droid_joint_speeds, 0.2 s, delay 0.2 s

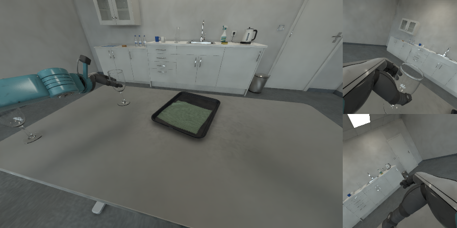R joints 94 40 -8 123 40 -102 107, 628 -281 355, 74 62 -27, 64 -77 0, 96, tips 15 -12 123, 21 106 124, 4 106 125. L joints 142 74 -113 108 40 -43 138, 726 382 160, 73 -50 -46, -56 -83 0, 55, tips 15 -13 124, 21 -84 125, 4 -81 125. Torso joints 48. Camera 287 20 357, 79 18 -59, 22 -97 0

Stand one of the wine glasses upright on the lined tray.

[-0.01, 0.00, 0.00, 0.00, 0.00, 0.01, 0.00, 0.00, 0.000, 0.000, 0.000, 0.000, 0.000, 0.000, 0.000, 0.000, 0.000, -0.19, -0.31, 0.17, 0.11, -0.10, -0.02, 0.25, 0.59, 0.000, 0.000, 0.000, 0.000, 0.000, 0.000, 0.000, 0.000, 0.000, 0.000]
